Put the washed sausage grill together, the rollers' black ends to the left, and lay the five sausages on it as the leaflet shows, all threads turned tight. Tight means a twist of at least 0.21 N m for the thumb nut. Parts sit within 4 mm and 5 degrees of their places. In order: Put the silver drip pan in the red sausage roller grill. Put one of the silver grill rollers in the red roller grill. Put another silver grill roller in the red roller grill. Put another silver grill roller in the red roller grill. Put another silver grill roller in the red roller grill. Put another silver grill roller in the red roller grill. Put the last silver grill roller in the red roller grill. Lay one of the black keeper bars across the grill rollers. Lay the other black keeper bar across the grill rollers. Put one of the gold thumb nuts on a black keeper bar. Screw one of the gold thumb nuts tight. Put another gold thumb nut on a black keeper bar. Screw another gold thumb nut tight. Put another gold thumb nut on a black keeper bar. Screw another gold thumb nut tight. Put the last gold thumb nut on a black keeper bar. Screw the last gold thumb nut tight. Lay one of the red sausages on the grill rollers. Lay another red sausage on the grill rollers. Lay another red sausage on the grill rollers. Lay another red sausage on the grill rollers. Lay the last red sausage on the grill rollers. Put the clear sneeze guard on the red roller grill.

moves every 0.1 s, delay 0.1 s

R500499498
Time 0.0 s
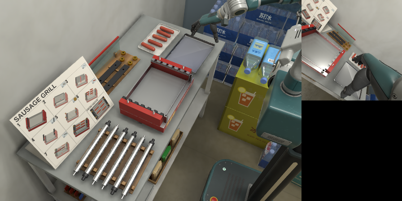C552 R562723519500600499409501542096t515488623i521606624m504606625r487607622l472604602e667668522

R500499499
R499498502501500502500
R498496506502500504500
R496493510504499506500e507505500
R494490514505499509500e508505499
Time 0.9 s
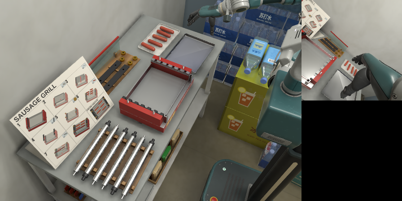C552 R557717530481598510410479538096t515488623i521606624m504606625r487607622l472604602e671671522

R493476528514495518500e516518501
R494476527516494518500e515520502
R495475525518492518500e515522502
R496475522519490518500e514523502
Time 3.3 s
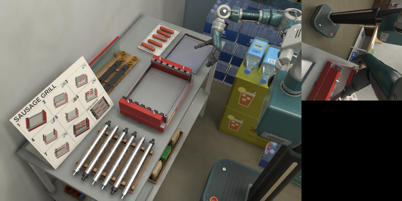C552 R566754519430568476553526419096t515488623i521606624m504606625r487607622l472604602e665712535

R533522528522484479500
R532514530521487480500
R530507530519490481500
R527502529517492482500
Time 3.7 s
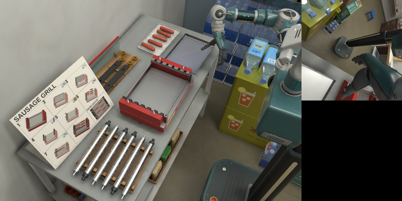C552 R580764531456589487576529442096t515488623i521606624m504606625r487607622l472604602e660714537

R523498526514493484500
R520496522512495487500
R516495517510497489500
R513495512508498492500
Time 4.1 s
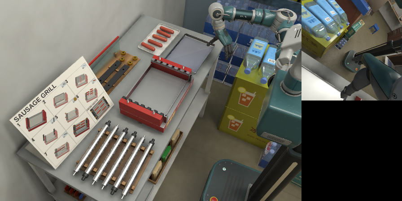C552 R590763543476597502586522455096t515488623i521606624m504606625r487607622l472604602e657714538

R508496508505499494500
R505497504
R501499500501500499500
R501500499
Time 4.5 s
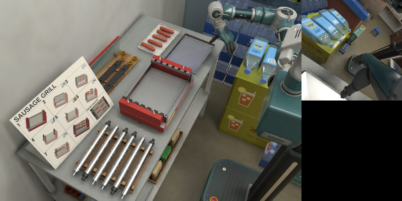C552 R593762546483598508588519457096t515488623i521606624m504606625r487607622l472604602e656712538

hold
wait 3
R501498498
hold
R501498498
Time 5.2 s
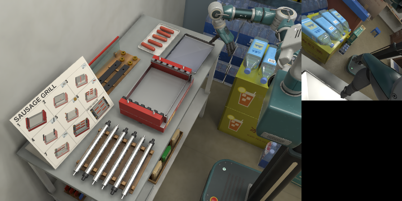C552 R593762546483598508588519457096t515488623i521606624m504606625r487607622l472604602e656712538

R501499498
hold
hold
R496505500t500501501i500499501m500498500r500498500l500499501
R491512502t500507501i500493501m500493500r500493500l500495503
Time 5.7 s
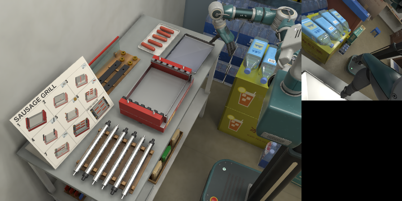C552 R593762546483598508588519457096t515488623i521606624m504606625r487607622l472604602e656712538

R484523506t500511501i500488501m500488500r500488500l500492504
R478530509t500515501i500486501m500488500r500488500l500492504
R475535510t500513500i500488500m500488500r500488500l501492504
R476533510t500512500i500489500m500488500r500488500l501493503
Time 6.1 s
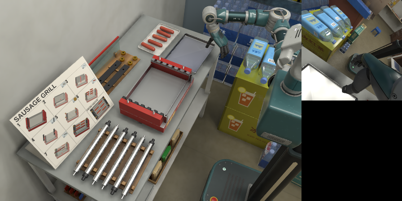C552 R586772549483598507588519457076t515501624i521592626m504594625r488594622l472596607e650714539

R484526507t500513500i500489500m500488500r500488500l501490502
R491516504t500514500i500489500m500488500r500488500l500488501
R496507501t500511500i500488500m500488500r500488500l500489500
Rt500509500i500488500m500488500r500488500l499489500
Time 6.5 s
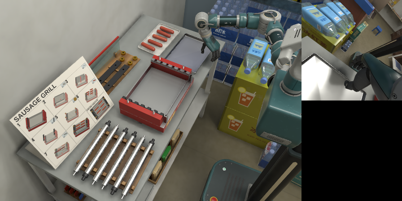C552 R579782552483598507588519457043t515519624i521576626m504577625r488577622l473580609e641718539

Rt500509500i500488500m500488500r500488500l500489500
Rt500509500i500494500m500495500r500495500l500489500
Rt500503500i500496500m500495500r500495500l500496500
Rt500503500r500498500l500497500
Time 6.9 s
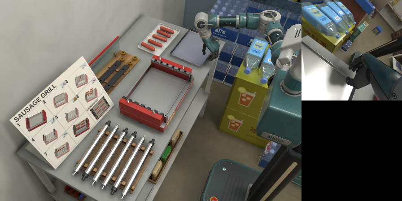C552 R579782552483598508588519457024t515527624i521566626m504567625r488567622l473569609e641718539

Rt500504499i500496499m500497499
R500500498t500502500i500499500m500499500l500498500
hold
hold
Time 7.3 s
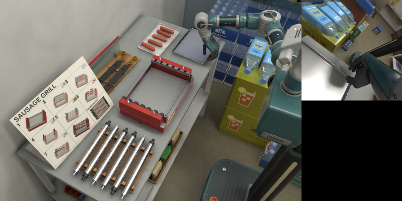C552 R579782552483598508588519457020t515529624i521564626m504565625r488565622l472567609e641718539

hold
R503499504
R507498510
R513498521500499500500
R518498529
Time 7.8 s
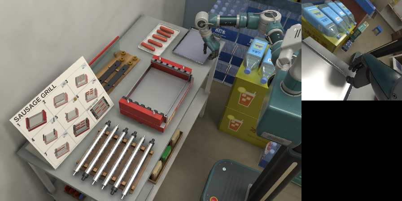C552 R581782557482598507589519458020t515529624i521564626m504565625r488565622l472567609e642717539

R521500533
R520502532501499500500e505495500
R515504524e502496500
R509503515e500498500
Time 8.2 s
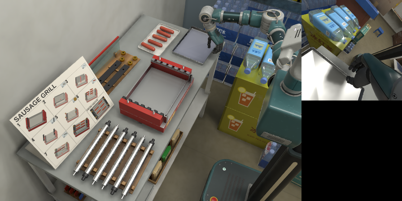C552 R588783568482598507589519459020t515529624i521564626m504565625r488565622l472567609e645717539

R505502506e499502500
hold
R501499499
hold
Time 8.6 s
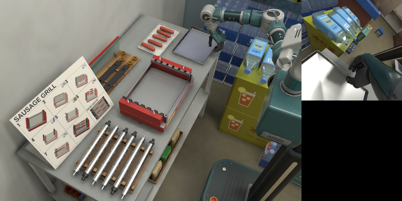C552 R589784571482598508589519459020t515529624i521564626m504565625r488565622l472567609e645716539

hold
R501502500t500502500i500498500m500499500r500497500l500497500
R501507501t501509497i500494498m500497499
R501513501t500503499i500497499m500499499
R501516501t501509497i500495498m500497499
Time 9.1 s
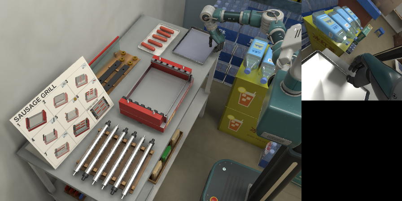C552 R590786572482598508589519459012t516534623i521560625m504563625r488562622l472564609e645717539

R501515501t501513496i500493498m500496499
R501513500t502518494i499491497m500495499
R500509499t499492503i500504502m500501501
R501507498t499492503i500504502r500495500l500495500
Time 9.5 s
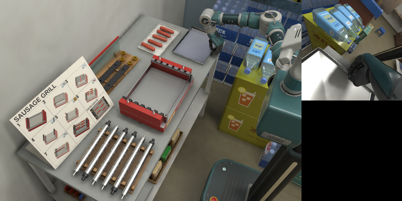C552 R590791573482598508589520459000t516543621i521556623m504559624r488562622l472564609e643718539

Rt499496502i500502501m500502501
Rt500505499i500497499m500498500r500494500l500494500
Rt500507498i500496499m500497499
Rt500507498i500496499m500497499
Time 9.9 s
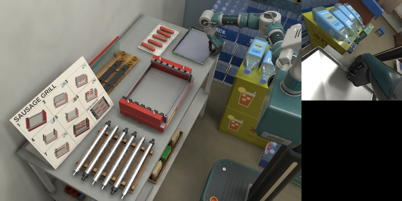C552 R590793573482598508589519459005t516538623i521557624m504560625r488556622l472558609e643719539

Rt501507498i500497499m500497499r500498500l500499500
Rt501507498i500496499
Rt501508497i500495498l500499500
Rt501509497i500494498m500498500r500499500l500498500
Rt501510496i500493498
Rt501511496i499492498m500498500
Rt501512495i499491497m500497499r500499500
Rt501514495i499490497
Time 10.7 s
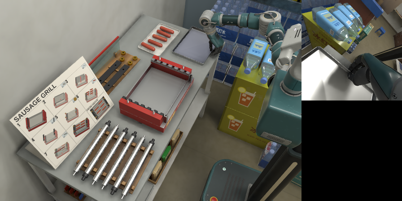C552 R590793573482598508589519459000t516541623i521556625m504555624r488554622l472555609e643719539

R500497499t501515494i500490496m500497499r500498500l501499500
R501494498501500501500t501517494i500489496m500497499
R501491498504500505500t501518492i499488495m500496498l500498500
R502489497506500510500t502519492i499487495m500495498r501496498
R503488497508500514500t502521491i498486494r501495498
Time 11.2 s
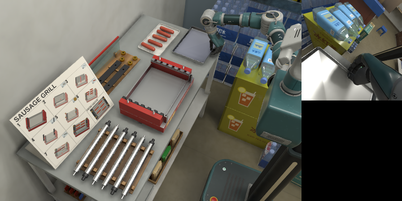C552 R590790572476596512588526460000t516541623i521555625m504555624r488553622l472553609e648717539

R504487497509500515500t502522490i499485494m501495498
R503483498508500513500t502524489r500497499
R502478498506500509500t502526488r500498499
R500478498503500505500
